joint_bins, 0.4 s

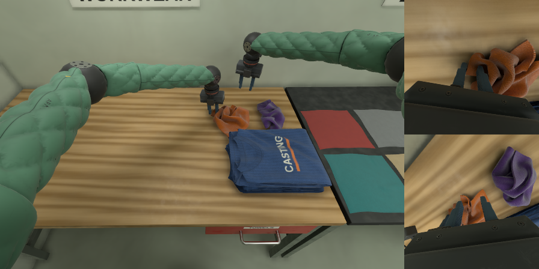R joints 90 31 -108 71 96 -73 -118, 959 -216 931, 0 0 -100, -39 -92 0, 40. L joints 80 13 -104 66 91 -67 38, 905 -61 815, -2 -9 -100, -26 -96 10, 24. Torso joints 746. Base. Head 0 48. Camera 145 -2 1503, 66 0 -75, 0 -100 0

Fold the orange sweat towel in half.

128 128 128 128 128 128 128 93 127 129 129 128 134 133 125 35 129 128 128 128 128 128
